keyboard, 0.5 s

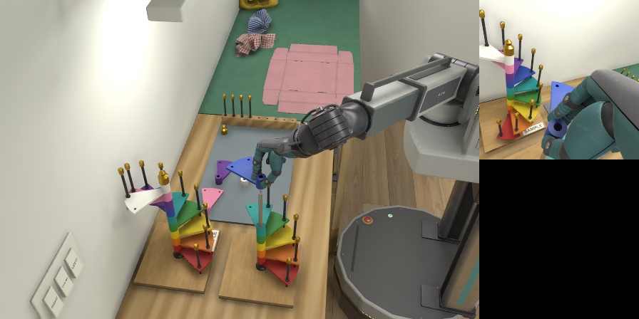R 16 785 807, -35 91 -21, -52 -1 85, 16, tips 16 29 122, 23 59 122, 6 60 123, -8 29 64, -17 31 56. Base. Camera 1966, -3 67 74, 100 4 0

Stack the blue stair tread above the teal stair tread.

> a1 f41 w1 i1 e2 l1 x15
